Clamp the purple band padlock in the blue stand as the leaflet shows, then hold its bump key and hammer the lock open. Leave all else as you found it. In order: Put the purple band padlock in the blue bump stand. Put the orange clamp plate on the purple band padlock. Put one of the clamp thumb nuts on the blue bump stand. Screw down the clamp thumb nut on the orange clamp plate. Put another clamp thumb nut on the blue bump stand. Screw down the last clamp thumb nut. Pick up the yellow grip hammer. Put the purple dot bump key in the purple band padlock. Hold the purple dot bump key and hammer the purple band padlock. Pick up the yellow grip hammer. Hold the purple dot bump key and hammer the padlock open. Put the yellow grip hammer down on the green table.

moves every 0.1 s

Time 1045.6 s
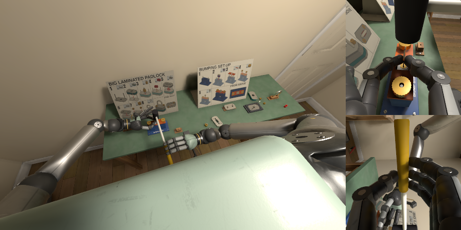C558 R495641289405499468503400495012t500484645i523515646m500514646r477513647e623590293 L472660337591531528528503404000t500510645i523409638m500494647r477410638e389611248 E484558

Li500499499m500505498r500498499
Lt500499500i500498499m500504499r500498498
Li500497498m500503499r500497498
Li500497498r500496497
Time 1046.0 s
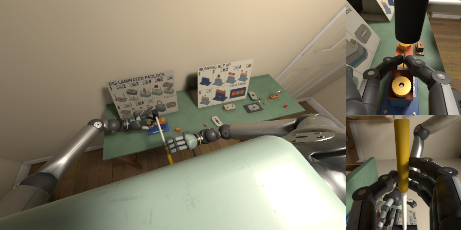C558 R495641289405499468503400495012t500484645i523515646m500514646r477513647e623590293 L472660337591531528528503404000t500511645i523407637m500494647r477407637e389611248 E484558

Li500497498
R500495499503500501500 Li500497498r500497498
R501475496512500503500 Li500497498
R500451494522500506500e515470503 Lr500498499
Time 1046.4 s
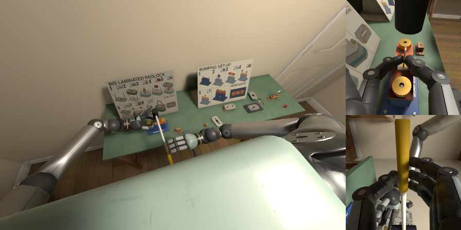C558 R495637289405499468505401487012t500484645i523515646m500514646r477513646e624587293 L472660337591531528528503404000t500511645i523403634m500494647r477403634e389611247 E484558

R491432496527499508500 Li500499499m500502499r500499499
R482431498525499508500 Li500499499r500498498
R486474496509500503500
R497531496490500497500
